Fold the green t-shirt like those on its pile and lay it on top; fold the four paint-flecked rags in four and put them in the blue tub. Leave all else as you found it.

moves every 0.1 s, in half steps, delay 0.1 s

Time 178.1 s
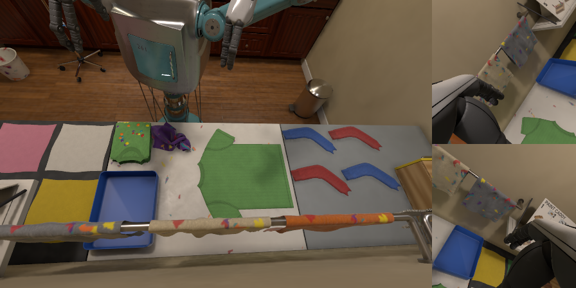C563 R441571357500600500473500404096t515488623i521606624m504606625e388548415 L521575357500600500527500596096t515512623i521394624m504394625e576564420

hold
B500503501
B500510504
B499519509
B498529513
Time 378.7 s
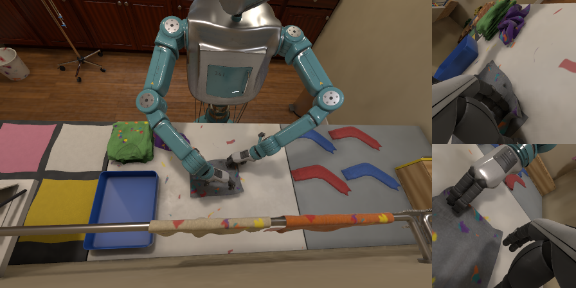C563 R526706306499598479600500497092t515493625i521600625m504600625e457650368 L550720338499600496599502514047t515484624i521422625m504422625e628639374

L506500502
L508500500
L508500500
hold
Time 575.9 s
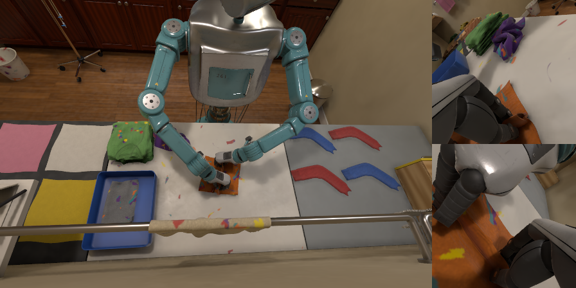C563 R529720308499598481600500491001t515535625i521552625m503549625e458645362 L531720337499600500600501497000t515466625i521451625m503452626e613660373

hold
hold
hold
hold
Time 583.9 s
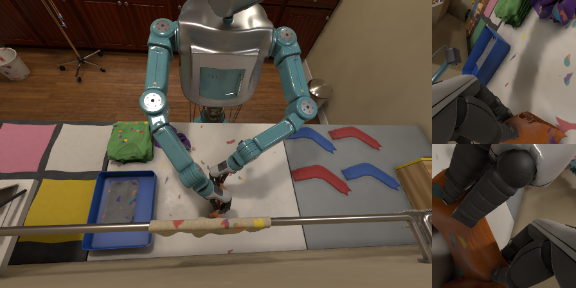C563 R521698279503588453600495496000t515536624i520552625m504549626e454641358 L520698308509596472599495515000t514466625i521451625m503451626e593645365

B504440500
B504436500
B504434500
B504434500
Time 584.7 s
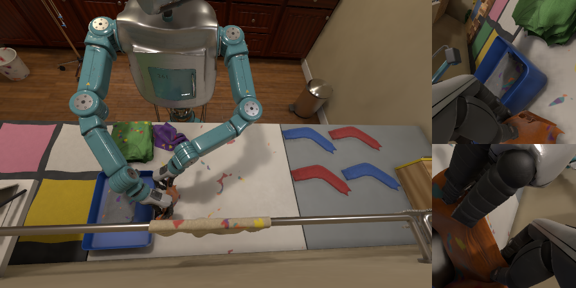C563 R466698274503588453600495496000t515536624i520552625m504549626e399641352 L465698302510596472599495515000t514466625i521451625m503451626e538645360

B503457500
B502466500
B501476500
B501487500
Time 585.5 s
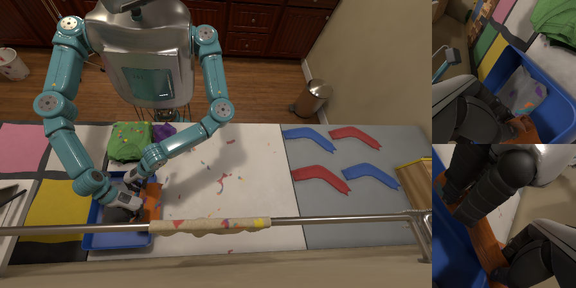C563 R447698272503588453600495496000t515536624i520552625m504549626e383641351 L446698300509596472599495515000t514466625i521451625m503451626e522645358

hold
hold
hold
R500500500
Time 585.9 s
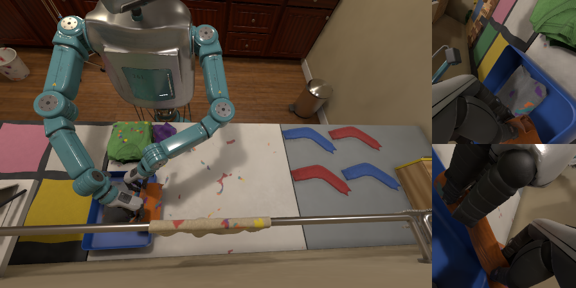C563 R447698272503588453600495496000t515536624i520552625m504549626e383641351 L446698300509596472599495515000t514466625i521451625m503451626e522645358

hold
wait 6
R496504500 L496504500
R490510500500500498500 L490510500500500498500
R486514500500500496500 L486514502500500496500
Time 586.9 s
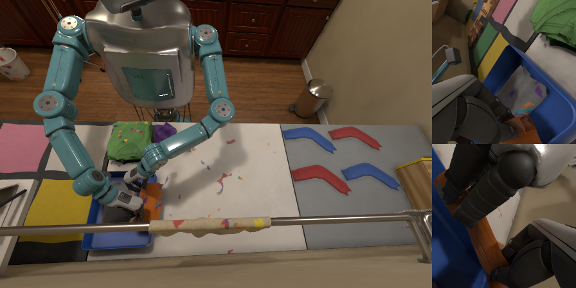C563 R446698272503588453600495496000t515536624i520552625m504549626e382641351 L445699300509596472599495515000t514466625i521451625m503451626e521646358

R484516499500500496500 L486516502500498496500
R482518499498498496500 L484516501500498496500
R482518499498498496500 L482518501500498496500
R480520499500500496500 L480520499500500496500
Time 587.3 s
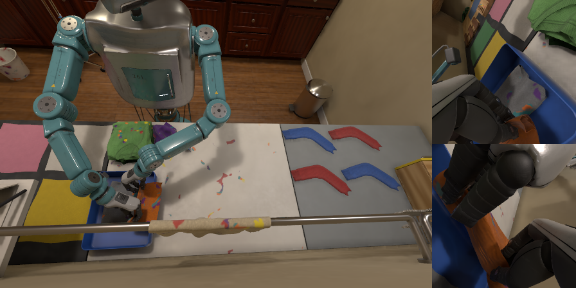C563 R443702272506588453600491497000t515536624i520552625m504549626e380645352 L442702300513595472598492516000t514466625i521451625m503451626e516647357

R478520499500500496500 L478520499500500496500
R478522499500500496500 L478520499500500496500
R478522499500500496500 L478522499500500496500
R478522499500500496500 L478522499500500496500
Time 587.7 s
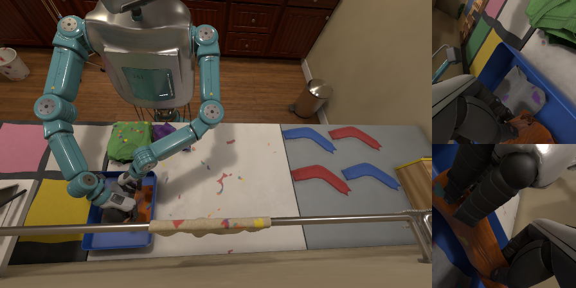C563 R439706272509588453599489497000t515536624i520552625m504549626e378648353 L437707300515595473598489516000t514466625i521451625m503451626e510648357

R478520497498500496500 L478520499500500496500
R478520497 L476518499
R478518499500500498500 L476516501500500498500
R478516499 L478514501
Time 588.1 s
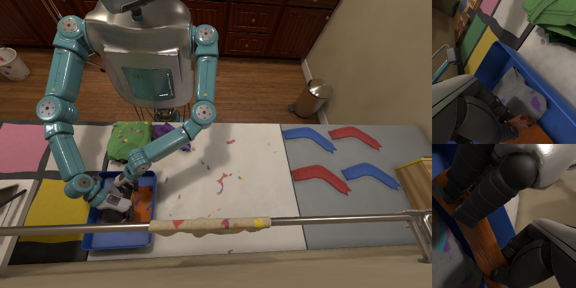C563 R434710271511587453599486497000t515536624i520552625m504549626e376651354 L433711300517595473598486515000t514466625i521451625m503451626e503650357

R480512499500500498500 L480512499500498498500
R482510497 L482510499500498498500
R484508499500500498500 L486508500500500498500
R492506500 L492504500
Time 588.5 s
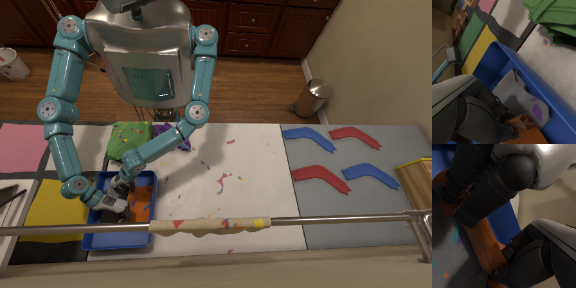C563 R430712271512587453599485497000t515536624i520552625m504549626e375653355 L429713300519595474598485516000t514466625i521451625m503451626e498650358

hold
hold
hold
R496500500t504535483 L496502500t505462482i497524487
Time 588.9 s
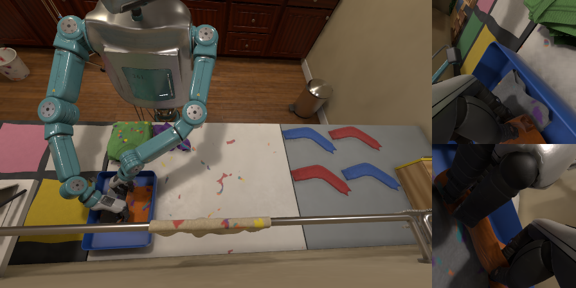C563 R429713271512587453599485497000t515536624i520552625m504549626e375653355 L428714300519595473598485516000t514466625i521451625m503452626e497650358

R492500500t503526489i499486493m500495495 L492502500t504472488i498515493m502506495
R488502500500498502500t501506497i500504499m500510500 L490504500t502492496i500496499m501491498
R488502498t500491500i501517501m500514500 L488502500500500502500t501507499i500483500m501485500
R488500498500498502500t501487501i503516500m500517500 L486502502t500511499i499481500m500481500
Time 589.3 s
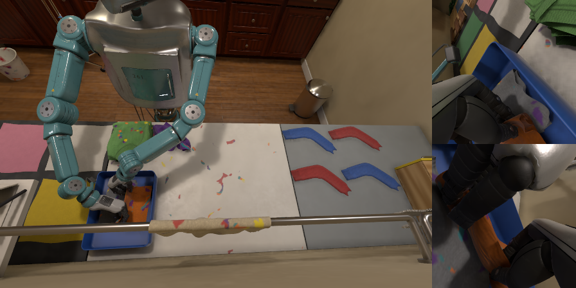C563 R427713271512587453599485498004t515538623i520557625m504557625e375653355 L426714300519595474598485516004t515464623i521446625m504444625e495651358

R488500500t500485501i502514500m500513500 L486502500500500504500t500513501i499482500m500485500
R486500500500500504500t500493501i501504500m500507500 L486500500t500506501i500493500m500493500
R486500500t500499500m500502500 L486500500498500504500i500499500m500499500
R486498500500500504500t500501500 L486498500
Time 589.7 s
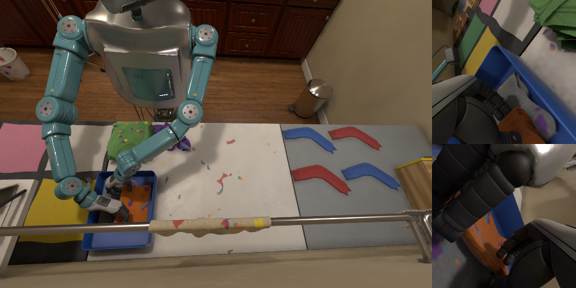C563 R425713271510588453599487499030t515524625i522569626m504569625e374653355 L423714300516595473598488516030t515475625i521430625m504430625e493651359

R488498500 L488498500500500502500
R490498500500500502500 L490498500500500502500i500501500m500501500
R490496500500500502500 L492496500500500504500
R490488502500502504500 L492486500500498504500
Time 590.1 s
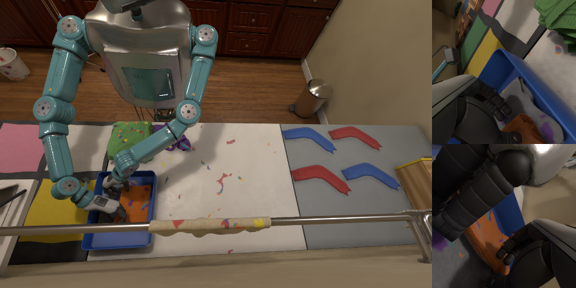C563 R422713271509588453599489499029t515525624i522569626m504569625e372652355 L421714300515595473598489516029t515475625i521432625m504432625e491651359

R490478502500504504500 L490474500500496504500
R492468502e470474497 L492464502
R496462504 L496460504
R500458508 L500456508e520474489
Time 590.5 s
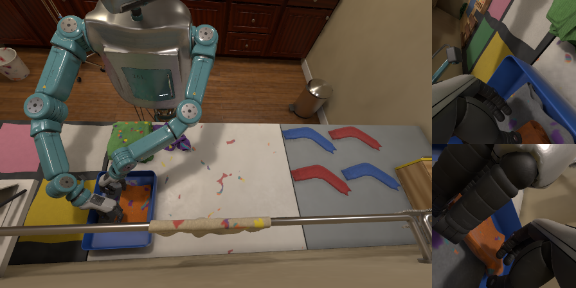C563 R420708271506588453600491497029t515525624i522569626m504569625e367649355 L419708300513595473598491518029t515475625i521432625m504432625e492649358

R504456514 L502456512
R505456516 L505458516
R507460516 L509460516
R513464518 L513462518500500500500
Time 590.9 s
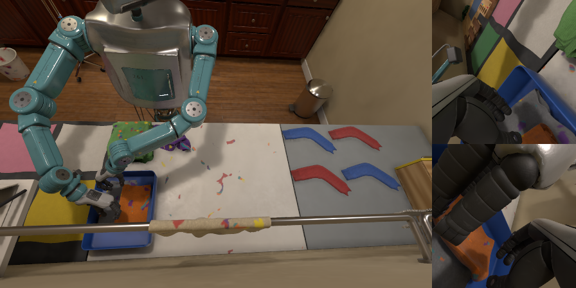C563 R421698275506588453600491497029t515525624i522569626m504569625e359643356 L420698303513595473598491518029t515475625i521432625m504432625e498644356

R517464521 L517466521
R519470521 L519470521
R517474519 L517476519
R512486512 L512486512
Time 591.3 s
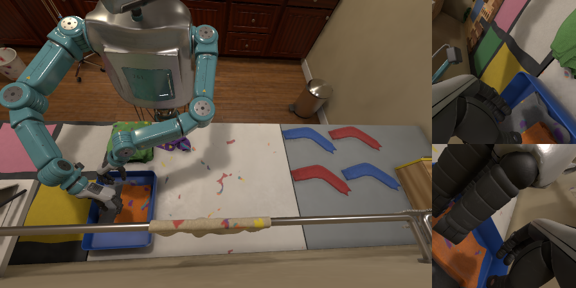C563 R425691279506588453600491497029t515525624i522569626m504569625e356638356 L424692307513595473598491518029t515475625i521432625m504432625e505641355

hold
hold
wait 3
R502500500
hold
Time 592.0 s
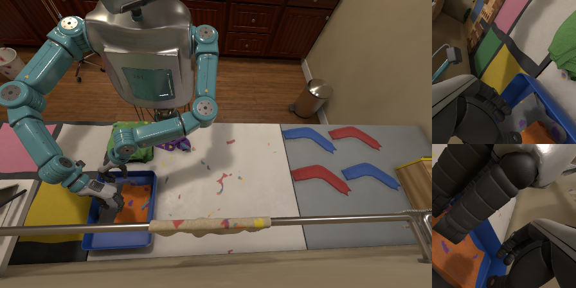C563 R426690279507588453600491497029t515525624i522569626m504569625e356638356 L425691308513595473598491518029t515475625i521432625m504432625e506641355

hold
hold
B500503500
B499512500
B497525500
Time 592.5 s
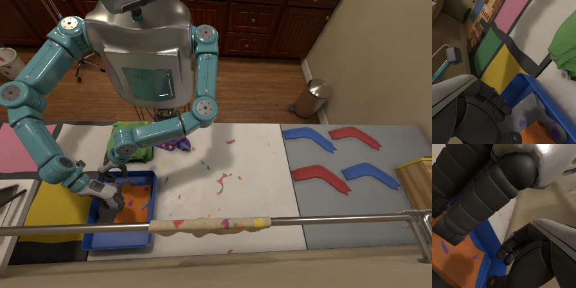C563 R427691279507588453600491497029t515525624i522569626m504569625e358638356 L425691308514595473598491518029t515475625i521432625m504432625e508641355

R504500500500500502500 B496537500
B495547500
B494555500
R502500500 B493560499
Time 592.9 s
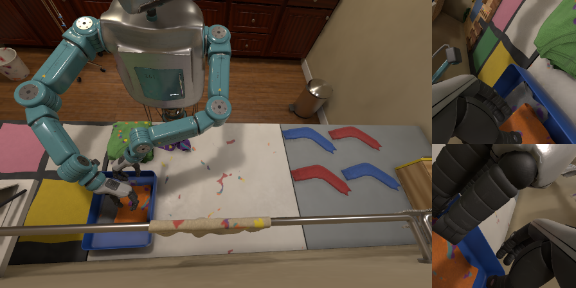C563 R444691282506588453600491497029t515525624i522569626m504569625e378637359 L443691310514595473598491518029t515475625i521432625m504432625e527641358

L502498500 B493562499
B493561500
B493558500
B494552500
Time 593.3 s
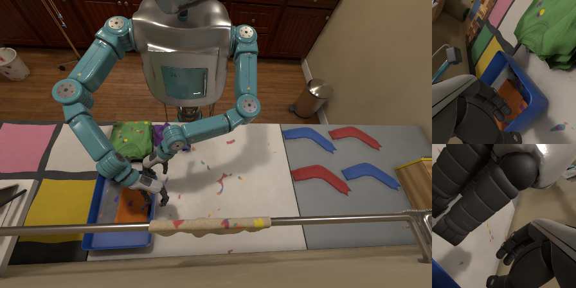C563 R471691286506588453600492497029t515525624i522569626m504569625e404637363 L470691314513595473598491518029t515475625i521432625m504432625e554641362

B495544500
B497533500
B498521500
B499509500
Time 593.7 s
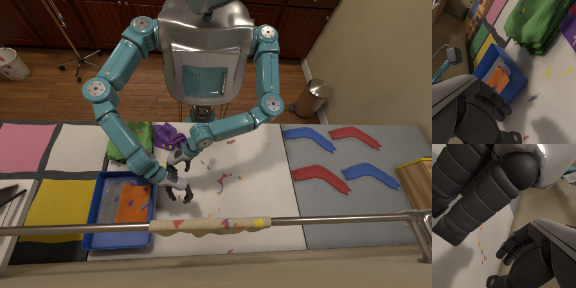C563 R489690288506588453600492497029t515525624i522569626m504569625e420637365 L488691317513595473598492517029t515475625i521432625m504432625e570641364

hold
hold
hold
hold
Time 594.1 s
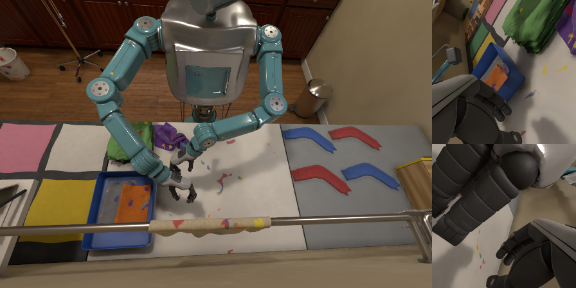C563 R489691288506588453600491497029t515525624i522569626m504569625e420637365 L488691317513595473598491517029t515475625i521432625m504432625e570641364

hold
hold
R498492502504508500500t500498500i499502500m500502500 L512492500502490500500t500501500i500498500m500498500
R496486506510518500500t500494500i499506500m500506500 L526484503506482502500t500506500i500494500m500494500
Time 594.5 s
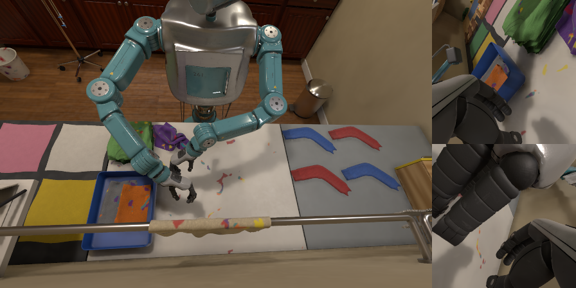C563 R490691289506588453600491496029t515525624i522569626m504569625e420637365 L488691317514595473598491518029t515475625i521432625m504432625e571641364

R494480508514522498500 L534480503508476504500
R494480508514522498500 L534482505508476504500
R492478508514524498500m500501500 L536480503508474502500
R492478508514526498500 L536478501508474504500
